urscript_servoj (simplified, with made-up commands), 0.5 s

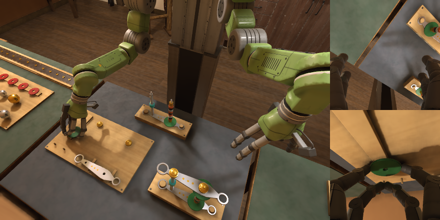R joints 5 1 3 95 151 76 83, 573 -272 895, 55 -17 -82, 31 95 0, 51, tips 18 -32 147, 18 35 147, -18 4 147, -18 -8 146. L joints 30 -21 84 55 108 162 -156, 422 394 1081, 0 0 -100, 59 -81 0, 126, tips 18 74 147, 18 -74 147, -18 -74 147, -18 74 147. Torso joints 840. Base. Camera 768 258 1540, -57 -28 -77, -45 89 1
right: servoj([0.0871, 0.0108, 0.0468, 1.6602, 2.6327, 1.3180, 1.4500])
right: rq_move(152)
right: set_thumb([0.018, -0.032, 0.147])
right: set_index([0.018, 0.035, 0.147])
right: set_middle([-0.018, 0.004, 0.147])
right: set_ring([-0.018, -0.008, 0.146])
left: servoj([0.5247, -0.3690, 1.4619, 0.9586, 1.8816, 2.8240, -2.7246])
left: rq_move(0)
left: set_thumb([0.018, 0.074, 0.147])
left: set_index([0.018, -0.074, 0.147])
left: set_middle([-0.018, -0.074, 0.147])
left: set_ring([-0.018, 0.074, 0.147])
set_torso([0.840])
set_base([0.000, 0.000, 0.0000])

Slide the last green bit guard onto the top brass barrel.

right: servoj([0.0340, -0.0711, 0.1332, 1.8172, 2.5529, 1.5234, 1.3717])
right: rq_move(183)
right: set_thumb([0.018, -0.027, 0.146])
right: set_index([0.018, 0.027, 0.146])
right: set_middle([-0.018, -0.002, 0.143])
right: set_ring([-0.018, -0.002, 0.144])
left: servoj([0.5260, -0.3712, 1.4634, 0.9597, 1.8820, 2.8241, -2.7257])
